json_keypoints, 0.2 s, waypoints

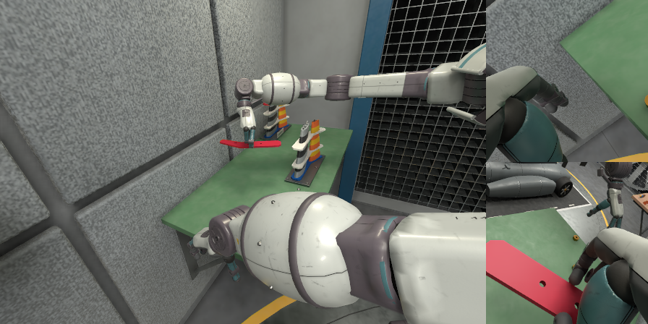R 796 -408 1004, -1 -1 -100, 1 100 -1, 27, tips 25 24 135, 25 88 135, 9 55 79. L 900 95 863, -1 0 -100, -83 56 1, 119, tips 21 14 152, 34 -128 154, 9 -130 155. Base. Camera 757 496 1422, 8 -87 -49, -100 -5 -8
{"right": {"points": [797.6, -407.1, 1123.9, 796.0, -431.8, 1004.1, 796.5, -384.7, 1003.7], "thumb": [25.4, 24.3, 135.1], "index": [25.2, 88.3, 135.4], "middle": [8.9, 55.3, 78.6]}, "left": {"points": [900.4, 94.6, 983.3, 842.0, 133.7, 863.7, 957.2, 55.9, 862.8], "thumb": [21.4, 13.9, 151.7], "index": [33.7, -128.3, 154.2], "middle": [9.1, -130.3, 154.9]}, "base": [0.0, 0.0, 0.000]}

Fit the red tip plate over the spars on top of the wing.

{"right": {"points": [779.4, -419.9, 1157.7, 774.7, -435.0, 1037.7, 783.8, -404.2, 1037.8], "thumb": [26.3, 47.1, 126.3], "index": [29.1, 66.8, 125.9], "middle": [8.9, 55.3, 78.5]}, "left": {"points": [900.2, 94.8, 983.2, 841.9, 134.0, 863.7, 957.1, 56.2, 862.8], "thumb": [21.9, 14.2, 152.3], "index": [33.8, -129.8, 154.0], "middle": [9.0, -130.8, 154.9]}, "base": [0.1, 0.0, 0.000]}
